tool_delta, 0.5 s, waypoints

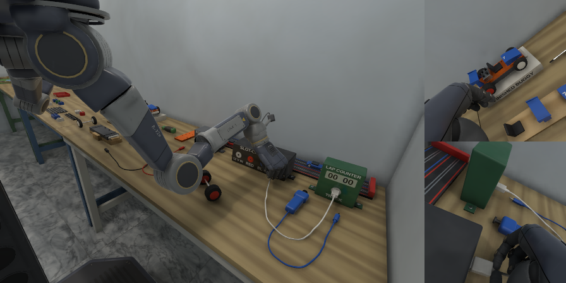R 228 385 577, 9 98 18, 68 7 -73, 0, tips 16 38 106, 20 52 108, 7 45 63, -10 43 56, -22 42 51. L -601 217 1102, 0 100 0, -62 0 -78, 96, tips 15 12 123, 21 -106 124, 4 -106 125, -13 -107 122, -28 -104 102. Base. Camera 414, 2 41 91, 100 -4 0

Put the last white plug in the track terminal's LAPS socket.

R512496500498502507501t503511494i501489493m500500500r500500500l501499501 L500499500 B500500500
